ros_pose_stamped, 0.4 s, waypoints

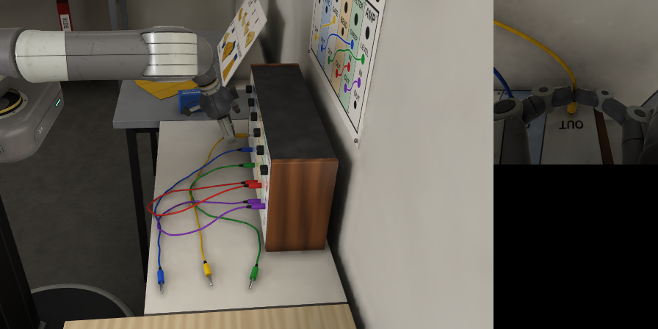R 570 355 43, 36 10 -93, -11 99 7, 0, tips 0 -15 159, 30 117 163, 0 9 160, -30 117 163. Camera 563 -949 835, 3 82 -57, 100 -2 3
pose: {position: {x: 0.5701, y: 0.3550, z: 0.0429}, orientation: {x: -0.045, y: 0.981, z: 0.044, w: 0.186}}
gripper: {position: 0.0000}
thumb: {thumb_x: 0.0000, thumb_y: -0.0147, thumb_z: 0.1589}
index: {index_x: 0.0303, index_y: 0.1173, index_z: 0.1635}
middle: {middle_x: 0.0000, middle_y: 0.0086, middle_z: 0.1596}
ring: {ring_x: -0.0303, ring_y: 0.1167, ring_z: 0.1628}

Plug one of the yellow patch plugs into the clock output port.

pose: {position: {x: 0.5862, y: 0.3555, z: 0.0437}, orientation: {x: -0.045, y: 0.980, z: 0.044, w: 0.190}}
thumb: {thumb_x: 0.0000, thumb_y: -0.0007, thumb_z: 0.1496}
index: {index_x: 0.0303, index_y: 0.1046, index_z: 0.1718}
middle: {middle_x: 0.0000, middle_y: -0.0118, middle_z: 0.1462}
ring: {ring_x: -0.0303, ring_y: 0.1040, ring_z: 0.1713}
